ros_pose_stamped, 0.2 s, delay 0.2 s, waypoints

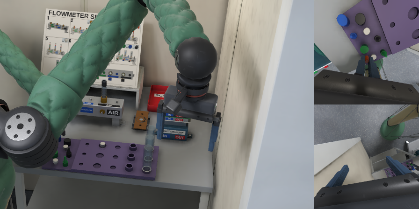R 80 -650 565, 0 0 -100, 0 100 0, 110. L 516 -83 69, 0 0 -100, -49 -87 0, 11. Base. Camera -871 -811 1272, 82 20 -54, 28 -96 7
right_pose: {position: {x: 0.0799, y: -0.6496, z: 0.5648}, orientation: {x: 0.000, y: -1.000, z: -0.001, w: 0.001}}
right_gripper: {position: 0.1100}
left_pose: {position: {x: 0.5161, y: -0.0827, z: 0.0688}, orientation: {x: -0.967, y: 0.253, z: 0.001, w: 0.000}}
left_gripper: {position: 0.0109}
base: {forward: 0.0000, left: 0.0000, turn_left: 0.000}

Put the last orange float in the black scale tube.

right_pose: {position: {x: 0.0807, y: -0.6490, z: 0.5648}, orientation: {x: 0.000, y: -1.000, z: 0.000, w: 0.000}}
left_pose: {position: {x: 0.5643, y: -0.0950, z: 0.0992}, orientation: {x: -0.980, y: 0.199, z: 0.001, w: 0.000}}
left_gripper: {position: 0.0084}
base: {forward: 0.0000, left: 0.0002, turn_left: -0.001}
